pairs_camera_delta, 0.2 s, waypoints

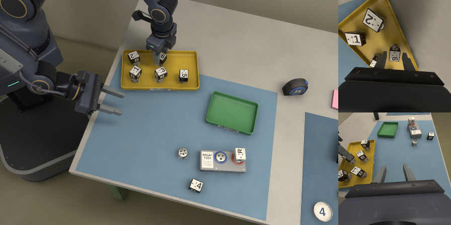R -149 -27 856, 81 28 52, -4 90 -43, 48. L -29 -200 995, -5 43 90, 53 -75 39, 43. Camera 865, 6 -43 -90

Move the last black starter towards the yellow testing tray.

R: position x=-7 y=+4 z=-5 | L: position x=+1 y=-3 z=-10 grip=+8
